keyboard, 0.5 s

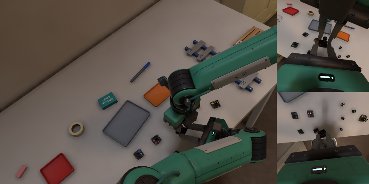R 40 731 354, -2 100 -3, 72 3 70, 21. L 55 755 341, -77 46 44, 49 0 87, 31. Camera 870, -11 82 56, 99 13 0

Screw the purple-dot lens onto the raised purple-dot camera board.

R> a1 r1 i1 q35 j1 x3 L> x10
